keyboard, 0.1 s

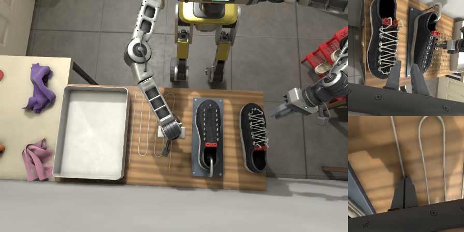R -17 1000 97, 0 100 0, -100 0 5, 1. L 360 792 150, -51 81 -27, -86 -47 21, 20. Base. Camera 1866, -1 98 18, 100 1 0

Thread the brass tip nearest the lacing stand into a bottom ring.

R> d3 r4 w16 x1
